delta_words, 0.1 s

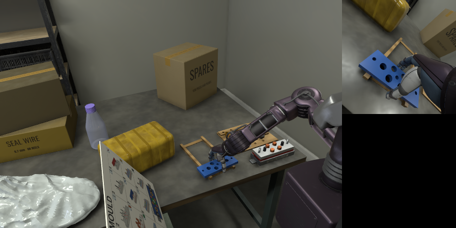R 145 715 754, 0 100 0, -46 0 89, 69, tips 12 -2 105, 20 80 106, 5 80 105, -8 34 56, -18 32 50. Base. Camera 741, -4 52 85, 100 7 0

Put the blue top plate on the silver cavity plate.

R right 0 close 1t501502500i500499500m500498500r500500499l500500500 B500500500
